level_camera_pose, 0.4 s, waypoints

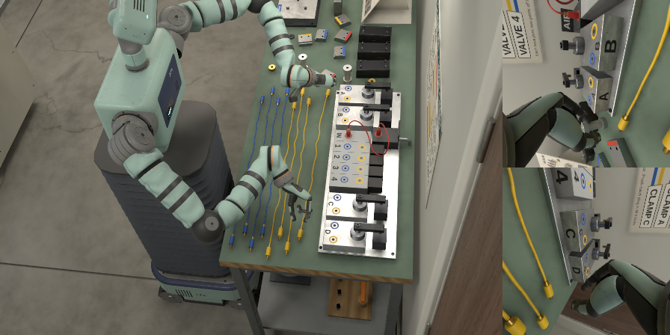R -55 1535 915, -14 74 -66, 98 -1 -22, 11, tips 13 23 105, 13 56 105, 5 36 62. L 68 1535 1462, 14 74 66, -98 1 20, 11, tips 13 -23 104, 13 -56 105, 6 -37 63. Base. Camera 1615, -11 80 59, 99 13 0
R486884479486574434598499478011t500500500i500500500m500500500 L517884615514574566402501520011t500500500i500500500m500500500 B500500500

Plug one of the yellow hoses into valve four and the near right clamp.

R486894476484571431597500478011t501500500i500499500 L517894617515571569402500522011
